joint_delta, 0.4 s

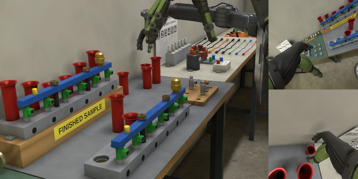R joints 91 64 -86 49 76 -57 38, 583 -633 160, 15 15 -98, 69 -73 0, 70, tips 15 4 124, 24 90 126, 7 89 126, -10 40 66, -21 39 60. L joints 123 85 -58 118 104 -115 35, 281 381 396, 0 0 -100, -100 0 0, 96, tips 15 12 123, 21 -106 124, 4 -106 125, -13 -107 122, -28 -104 102. Torso joints 414. Base. Camera 197 1100 519, 24 -92 -30, -97 -24 -4

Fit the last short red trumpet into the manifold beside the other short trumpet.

R429446525352543576425499t500500500i500499500m500499500r500500500l500500500 L500500500500501499500500 B500500500
